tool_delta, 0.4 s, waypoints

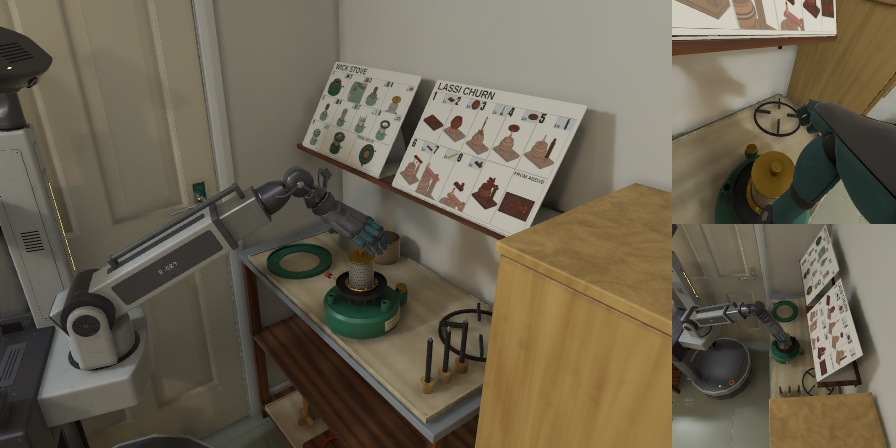R 46 590 1135, 22 90 37, 86 0 -51, 93, tips 14 -35 108, 19 128 101, 4 123 109, -14 119 108, -33 111 91. Base. Camera 845, -1 43 90, 100 3 0

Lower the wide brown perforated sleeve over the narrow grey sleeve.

R505499506501500499500t501503501i502494505m500500503r502504499l504504496 B500500500
